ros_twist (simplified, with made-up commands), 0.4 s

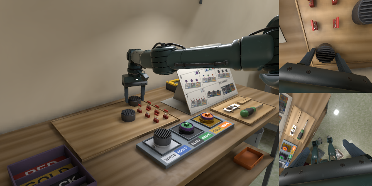R 399 -119 312, 0 0 -100, 0 -100 0, 110. L 467 621 35, 1 0 -100, -41 91 0, 66. Base. Camera -494 521 447, 93 7 -37, 8 -100 1

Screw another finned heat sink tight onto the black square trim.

right_twist: {linear: {x: 0.000, y: 0.000, z: 0.000}, angular: {x: 0.00, y: 0.00, z: 0.00}}
right_gripper: {position: 0.110}
left_twist: {linear: {x: 0.000, y: 0.000, z: -0.016}, angular: {x: 0.00, y: 0.00, z: 0.00}}
left_gripper: {position: 0.066}
cmd_vel: {linear: {x: 0.000, y: 0.000}, angular: {z: 0.000}}
